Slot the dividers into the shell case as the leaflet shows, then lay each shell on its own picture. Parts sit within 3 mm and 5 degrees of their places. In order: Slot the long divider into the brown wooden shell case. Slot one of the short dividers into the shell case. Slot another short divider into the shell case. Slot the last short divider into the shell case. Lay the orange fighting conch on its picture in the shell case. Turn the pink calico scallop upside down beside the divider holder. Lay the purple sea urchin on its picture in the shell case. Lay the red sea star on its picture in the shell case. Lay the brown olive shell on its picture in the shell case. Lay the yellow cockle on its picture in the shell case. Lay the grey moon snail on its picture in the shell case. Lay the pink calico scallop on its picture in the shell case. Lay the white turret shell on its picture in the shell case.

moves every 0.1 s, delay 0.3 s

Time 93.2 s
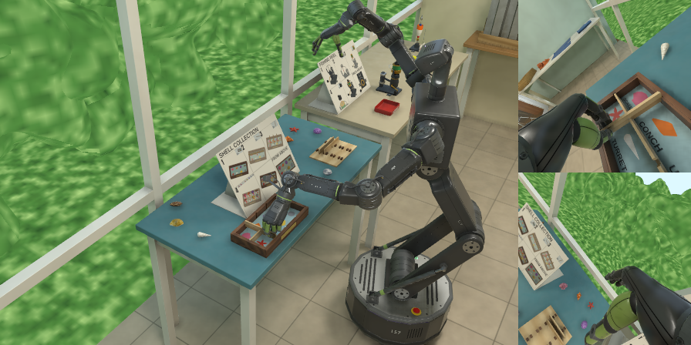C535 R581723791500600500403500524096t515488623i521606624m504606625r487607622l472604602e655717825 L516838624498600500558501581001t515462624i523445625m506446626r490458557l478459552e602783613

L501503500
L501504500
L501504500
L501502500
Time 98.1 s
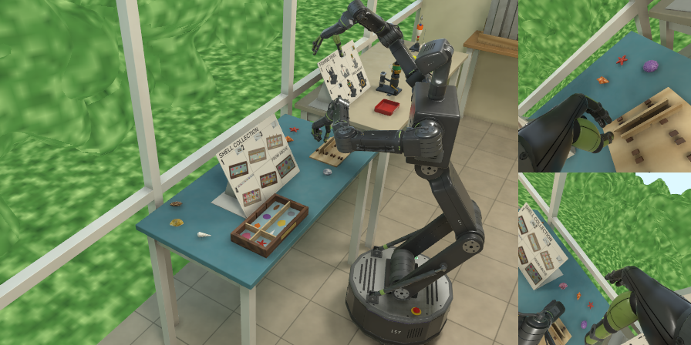C535 R581723792500600500403500524096t515488623i521606624m504606625r487607622l472604602e655716825 L580829784508599493583489446013t515467625i524439625m506439626r490460566l479461559e594776696

hold
hold
hold
hold
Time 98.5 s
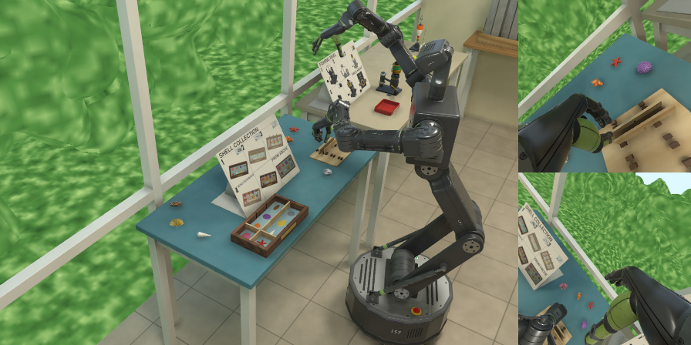C535 R581723791500600500403500524096t515488623i521606624m504606625r487607622l472604602e654716825 L581832786508599493582489444013t515467625i524439625m506439626r490460566l479461559e595777697

hold
L500499497
hold
hold
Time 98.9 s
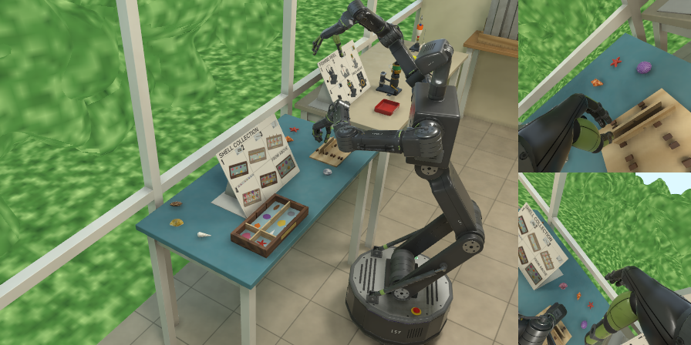C535 R581723791500600500403500524096t515488623i521606624m504606625r487607622l472604602e655716825 L581832786508599493582490444013t515467625i524439625m506439626r490460566l479461559e595777697

hold
L500504499
L499509500
L499511500
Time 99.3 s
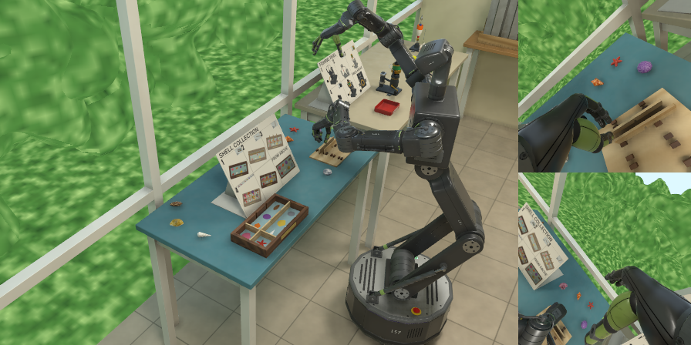C535 R581723791500600500403500524096t515488623i521606624m504606625r487607622l472604602e655716825 L581832785508599494582490444013t515467625i524439625m506439626r490460566l479461559e595777697

L499511500
L500508500
L501505500
hold
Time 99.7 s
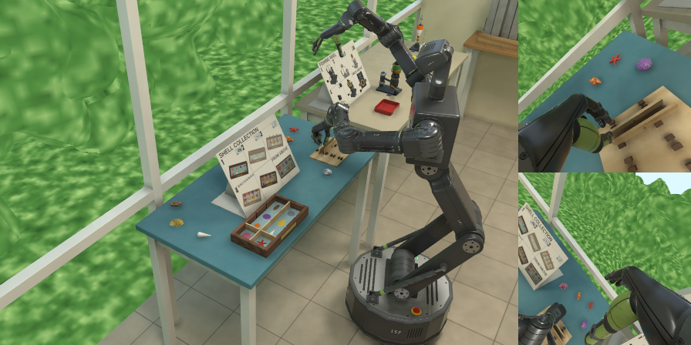C535 R581724791500600500403500524096t515488623i521606624m504606625r487607622l472604602e655716825 L580836786508599493582489444013t515467625i524439625m506439626r490460566l479461559e596779697

hold
hold
L500500499
L500502499
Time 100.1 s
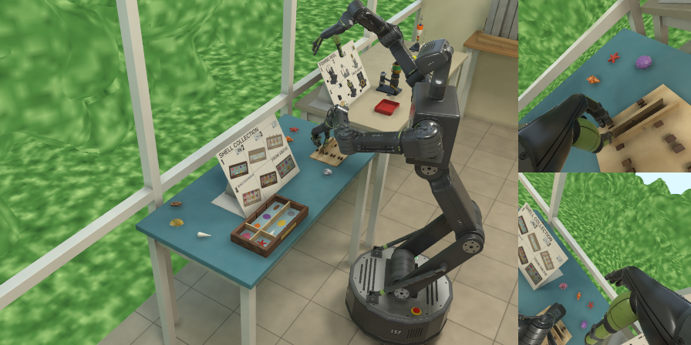C535 R581723791500600500403500524096t515488623i521606624m504606625r487607622l472604602e655716825 L580839786508599493582489444013t515467625i524439625m506439626r490460566l479461559e597781698

L501503499
L501503499
L501503499
L501503499
L502504499
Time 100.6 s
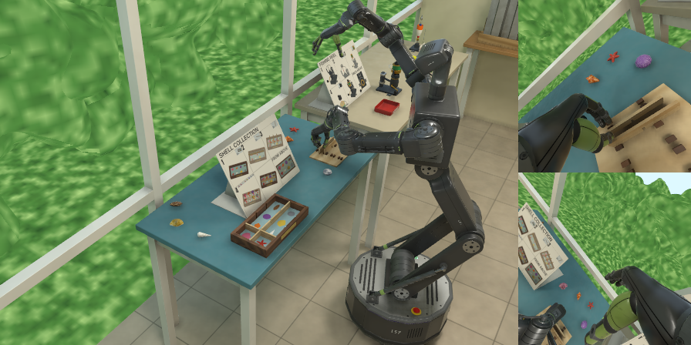C535 R581723791500600500403500524096t515488623i521606624m504606625r487607622l472604602e655716825 L580840786508599493582489444013t515467625i524439625m506439626r490460566l479461559e597781698

L502504500
L501502500
hold
hold
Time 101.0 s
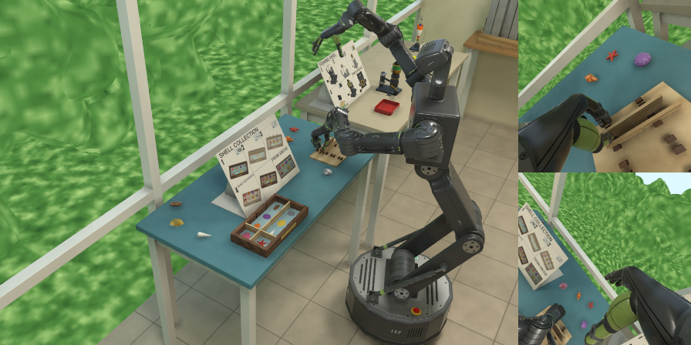C535 R581723791500600500403500524096t515488623i521606624m504606625r487607622l472604602e655716825 L580842786508599493582490444013t515467625i524439625m506439626r490460566l479461559e598782698

L501499497t500494500i500505500m500506500
L502500497
Lt500494500i500506500m500506500
Lt500495500i500506500m500506500
Lt500499500i500506500m500501500
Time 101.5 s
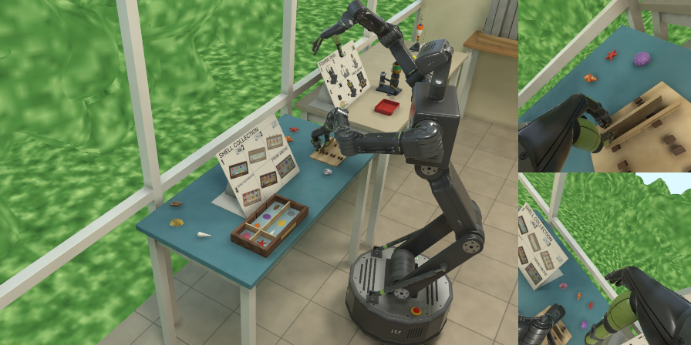C535 R581723791500600500403500524096t515488623i521606624m504606625r487607622l472604602e655716825 L580843786508599493582490444011t515466625i524440626m506440626r490460566l479461559e598783698

Lt501494498i499502499m500502498r500500499
Lt501490496i499502498m499503497r500500497l500500498
Li499501498l501500497
Lt501490497i499505498m499506498r500500497
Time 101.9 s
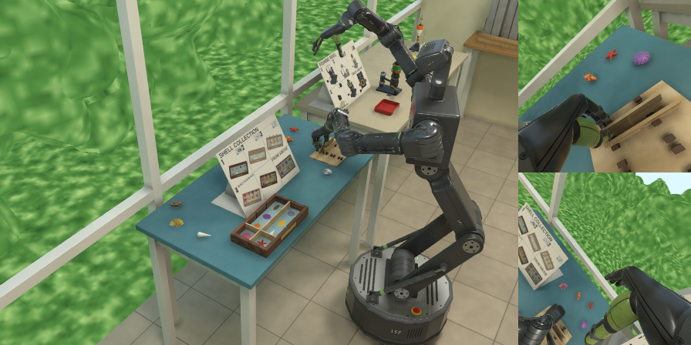C535 R581723791500600500403500524096t515488623i521606624m504606625r487607622l472604602e655716825 L580843786508599493582490444002t515463626i524446626m507446626r490460566l479461559e598783698

Lr500500497l501499497
L501497498
L501489498m500505498r500500497l500500498
L500479498r500499497l500500498
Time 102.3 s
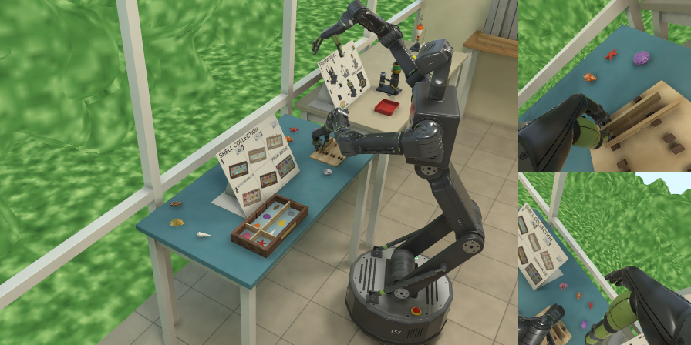C535 R581724791500600500403500524096t515488623i521606624m504606625r487607622l472604602e655716825 L580843786508599493582490444001t515461624i524445626m506445625r490460563l479461557e598783698

L500469495501498500500e492483497
L498464489500496500500
L491472471500491500500r500499499l500499499
L485485454500485501500
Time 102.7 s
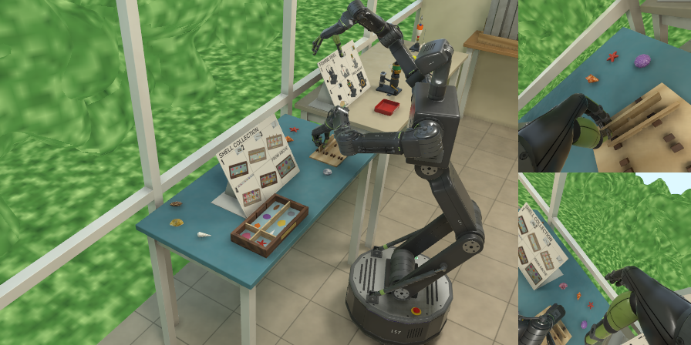C535 R581724791500600500403500524096t515488623i521606624m504606625r487607622l472604602e655716825 L580839786508599494582490444001t515461625i524445626m506446626r490460560l479460554e597781698

L482494444500481501500
L482498441500479500500e487501457
L482500441500479501500
L482500442500479501500
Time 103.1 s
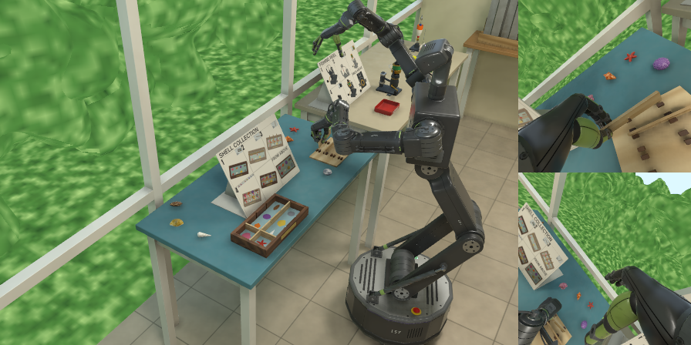C535 R581724792500600500403500524096t515488623i521606624m504606625r487607622l472604602e655716825 L576827775508600496589491456001t515461625i524445626m506446626r490459558l478459553e591776688

L482500442500479501500
L482500441499479501500e498501459
L482500440499480501500e500499460
L481500440499480501500e502499460
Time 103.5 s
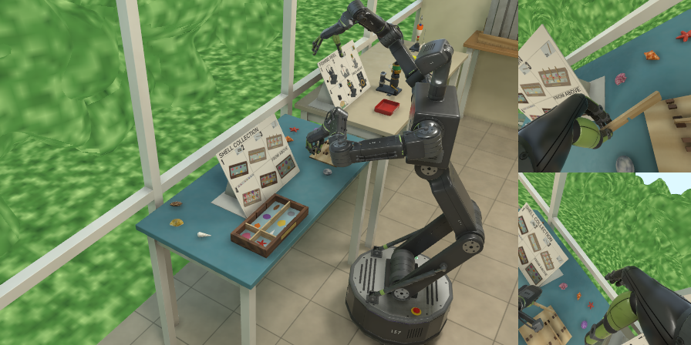C535 R581723791500600500403500524096t515488623i521606624m504606625r487607622l472604602e655717825 L568827750507600499599493486001t515461625i524445626m506446626r490459558l478459553e586778669

L482500441499479501500e505501461
L482500442499479501500e506498464
L482500443499480501500
L482499443499480501500
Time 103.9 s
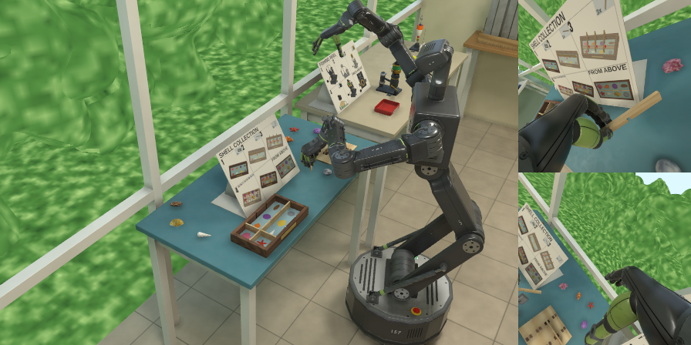C535 R581724791500600500403500524096t515488623i521606624m504606625r487607622l472604602e655717825 L560827724505600501598494517001t515461625i524445626m506446626r490459558l478459553e586778650

L482499443499480501500
L482500442499479501500
L482499442499479501500e510493474
L482499443499480501500
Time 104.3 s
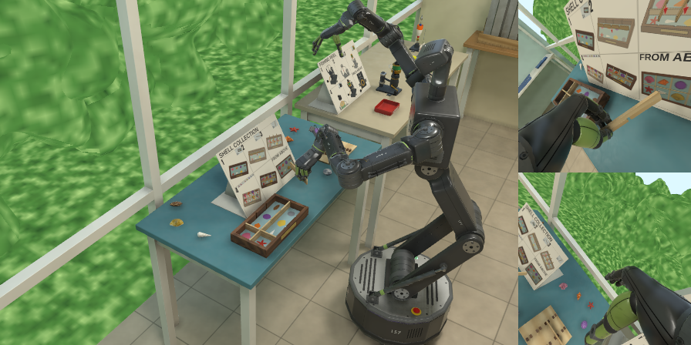C535 R581723791500600500403500524096t515488623i521606624m504606625r487607622l472604602e655717825 L551827699503600502589496546001t515461625i524445626m506446626r490459558l478459553e589777634

L483500445499481501500
L485502449498481500500
L488506460498485500500
L492510473499491501500
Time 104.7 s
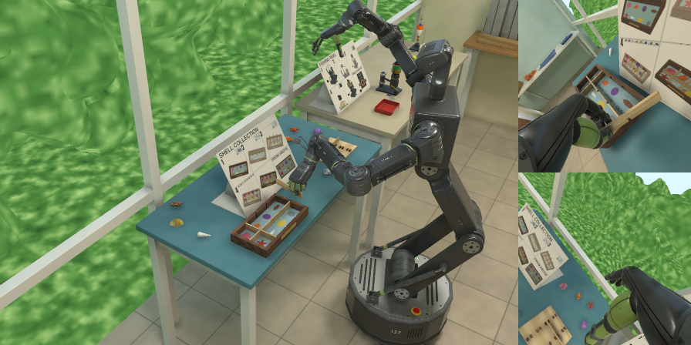C535 R581723791500600500403500524096t515488623i521606624m504606625r487607622l472604602e655717825 L543827673501600502570498572001t515461625i524445626m506446626r490459558l478459553e594775622

L496509486500495501500
L499506496
L501503500
hold
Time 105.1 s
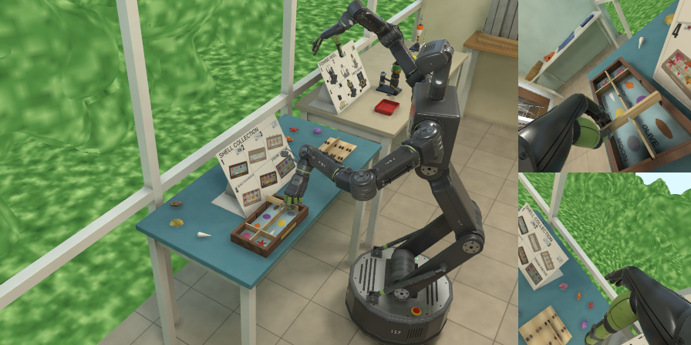C535 R581723791500600500403500525096t515488623i521606624m504606625r487607622l472604602e655717825 L537830655501600501552499585001t515461625i524445626m506446626r490459558l478459553e598776617

hold
hold
hold
hold
